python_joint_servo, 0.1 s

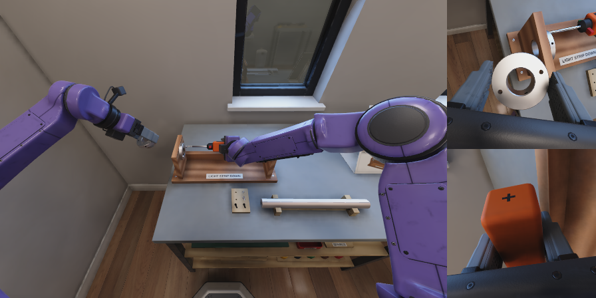R joints 125 8 38 98 -128 -34 42, 641 -5 115, 76 26 -60, -62 0 -79, 46. L joints 93 69 106 105 70 91 -11, 555 268 243, 40 -33 -86, -40 -90 16, 71. Torso joints 687. Base. Head 0 45. Camera 132 1 606, 71 0 -71, 0 -100 0
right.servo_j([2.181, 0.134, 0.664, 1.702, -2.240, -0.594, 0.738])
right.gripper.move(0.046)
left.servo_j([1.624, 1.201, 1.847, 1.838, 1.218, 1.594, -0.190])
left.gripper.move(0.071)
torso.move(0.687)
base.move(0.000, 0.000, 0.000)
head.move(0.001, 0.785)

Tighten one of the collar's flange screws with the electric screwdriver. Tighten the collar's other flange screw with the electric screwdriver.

right.servo_j([2.180, 0.119, 0.669, 1.694, -2.228, -0.598, 0.739])
right.gripper.move(0.036)
left.servo_j([1.623, 1.204, 1.848, 1.839, 1.220, 1.593, -0.191])
left.gripper.move(0.061)
